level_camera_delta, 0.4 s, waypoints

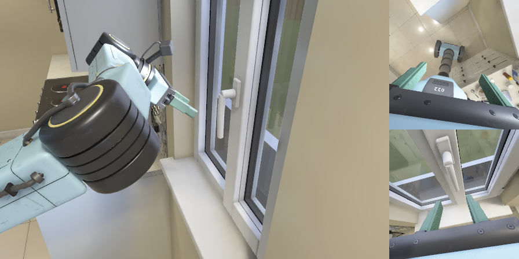R -14 284 609, 72 64 27, 33 2 -94, 50. L -461 172 586, 0 100 0, 91 0 -42, 110. Camera 1732, 1 50 87, 100 -1 0

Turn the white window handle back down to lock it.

R473476487497500499500 L500500500
